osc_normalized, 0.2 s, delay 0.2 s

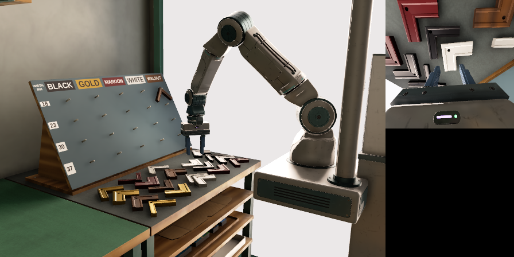R 536 -6 54, 0 -1 -100, 64 77 -1, 48. Camera -277 1203 449, 55 -81 -20, -82 -57 1

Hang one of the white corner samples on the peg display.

[0.002, 0.000, -0.010, 0.000, -0.006, 0.001, 0.13]
